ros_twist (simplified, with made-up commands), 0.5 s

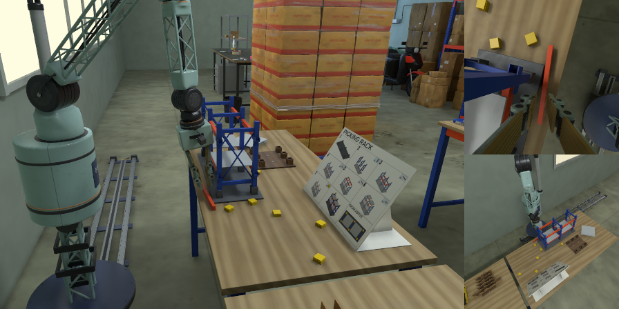R 557 -273 58, 17 0 -99, -98 -2 -17, 24. Base. Camera 294 -1469 658, 28 89 -37, 96 -29 1

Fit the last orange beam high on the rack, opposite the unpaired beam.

twist: {linear: {x: 0.000, y: 0.003, z: -0.042}, angular: {x: 0.00, y: 0.00, z: 0.00}}
gripper: {position: 0.024}
cmd_vel: {linear: {x: 0.000, y: 0.000}, angular: {z: 0.000}}
